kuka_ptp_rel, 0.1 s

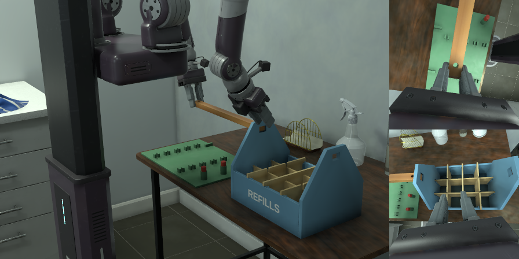R joints 70 12 74 104 114 43 -13, 265 -349 283, 64 6 -77, 9 -100 -1, 30. L joints 7 35 60 73 54 25 29, 390 150 209, -2 -34 -94, -100 5 0, 26. Torso joints 923. Base. Camera -675 -1377 701, 54 79 -30, 82 -57 -3

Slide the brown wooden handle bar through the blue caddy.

L: PTP_REL {A1 -0.64, A2 -0.23, A3 0.21, A4 0.06, A5 0.52, A6 -0.13, A7 0.12}
L: GRIP(0.4)
